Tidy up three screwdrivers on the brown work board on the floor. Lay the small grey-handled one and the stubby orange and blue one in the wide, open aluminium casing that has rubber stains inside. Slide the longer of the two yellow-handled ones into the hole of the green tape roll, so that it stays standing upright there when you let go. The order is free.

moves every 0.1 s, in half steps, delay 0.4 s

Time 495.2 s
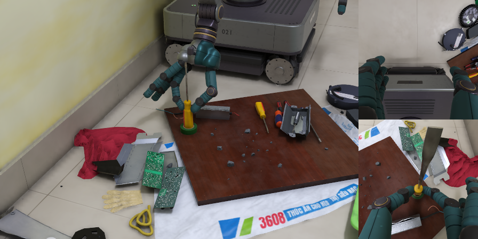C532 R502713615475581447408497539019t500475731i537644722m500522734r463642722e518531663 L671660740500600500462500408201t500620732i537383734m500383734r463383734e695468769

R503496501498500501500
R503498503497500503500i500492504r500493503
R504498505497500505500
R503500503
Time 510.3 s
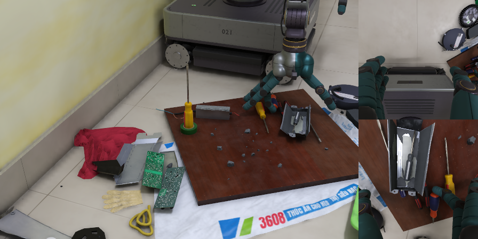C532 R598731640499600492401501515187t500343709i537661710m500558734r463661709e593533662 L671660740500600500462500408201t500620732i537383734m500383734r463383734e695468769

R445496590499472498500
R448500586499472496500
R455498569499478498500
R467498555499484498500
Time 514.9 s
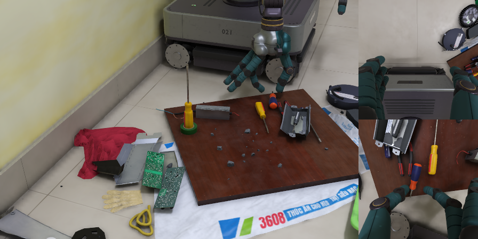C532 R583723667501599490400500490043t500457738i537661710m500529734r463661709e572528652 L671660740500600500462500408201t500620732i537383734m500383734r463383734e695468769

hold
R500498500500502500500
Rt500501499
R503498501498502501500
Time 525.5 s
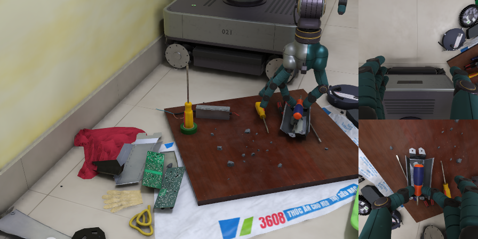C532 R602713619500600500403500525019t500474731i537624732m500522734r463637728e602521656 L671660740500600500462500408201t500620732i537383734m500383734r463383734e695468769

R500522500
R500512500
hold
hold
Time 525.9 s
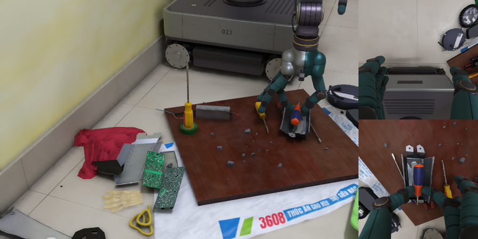C532 R601721620500600501403500525019t500474731i537624732m500522734r463637728e598533664 L671660740500600500462500408201t500620732i537383734m500383734r463383734e695468769

hold
hold
R499498503500502500500t500506498m500491497r500503498
R499496503t500499500m500499500r500501500
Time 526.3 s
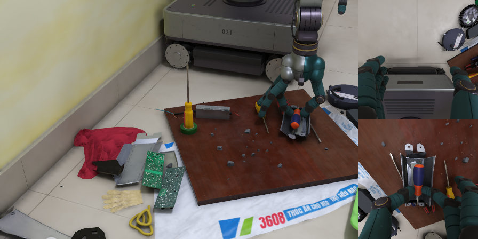C532 R601724620500600500403500525019t500475731i537624732m500522734r463637728e597535666 L671660740500600500462500408201t500620732i537383734m500383734r463383734e695468769

R499492503m500501500
R498488501t500498500m500501500r500501499
R498480501t500498500m500502500
R500472500t500497500i500503499m500503500
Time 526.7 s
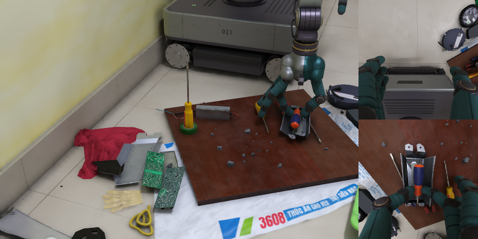C532 R601724620500600500403500525020t500474731i537624732m500523734r463636728e597535666 L671660740500600500462500408201t500620732i537383734m500383734r463383734e695468769

R500462500t500490500i500519490m500510499r500514491
R499452503t500489501i500525486m500512500r500519487
R497434505i500522487r500521484
R497420509i500520486r500515488
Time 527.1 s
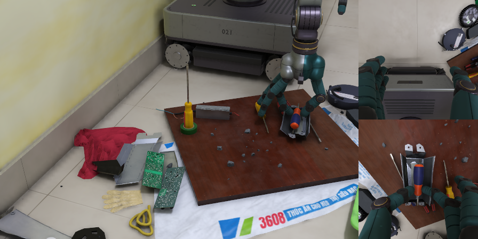C532 R601721620500600499403500525025t500472731i537624732m500525734r463636728e599530662 L671660740500600500462500408201t500620732i537383734m500383734r463383734e695468769

R496412520i500516488r500507494
R493412530i500512490r500506494
R490422533i500506494r500505495
R491434530i500504496
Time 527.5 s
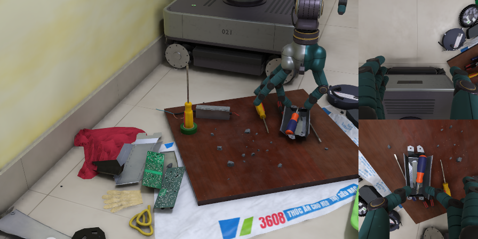C532 R601708621500600498403501525046t500462732i537651717m500536734r463655715e600512650 L671660740500600500462500408201t500620732i537383734m500383734r463383734e695468769

R492450526i500506495r500504497
R493464517i500504496
R495480510i500505495
Ri500501499
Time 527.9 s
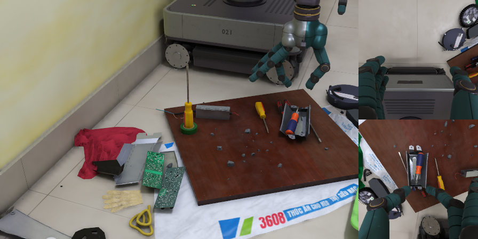C532 R600691627500600497403500525047t500461732i537659712m500537734r463662708e594493637 L671660740500600500462500408201t500620732i537383734m500383734r463383734e695468769

hold
hold
hold
hold
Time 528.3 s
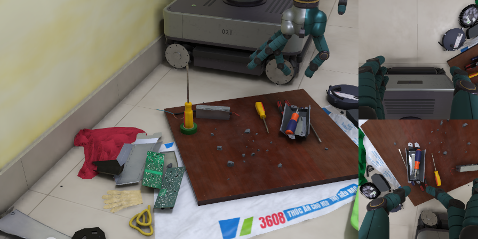C532 R600686629500600499403500525047t500461732i537664707m500537734r463665706e593488635 L671660740500600500462500408201t500620732i537383734m500383734r463383734e695468769

R499496503
hold
hold
R498496501
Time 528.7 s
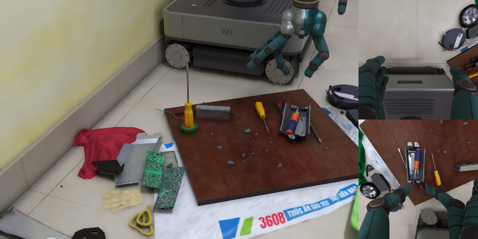C532 R600686629500600500403500526047t500461732i537664707m500537734r463664707e593488636 L671660740500600500462500408201t500620732i537383734m500383734r463383734e695468769

hold
hold
hold
hold
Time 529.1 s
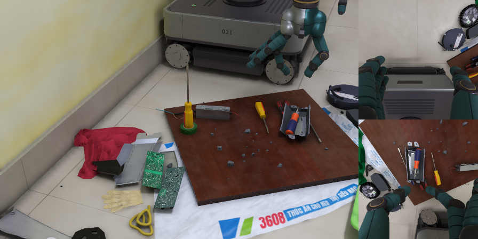C532 R599687629500600500403500526047t500461732i537664707m500537734r463664707e593488636 L671660740500600500462500408201t500620732i537383734m500383734r463383734e695468769

hold
hold
hold
hold
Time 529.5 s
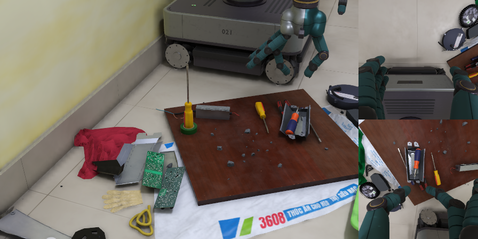C532 R599687629500600500403500526047t500461732i537664707m500537734r463664707e593488636 L671660740500600500462500408201t500620732i537383734m500383734r463383734e695468769

done
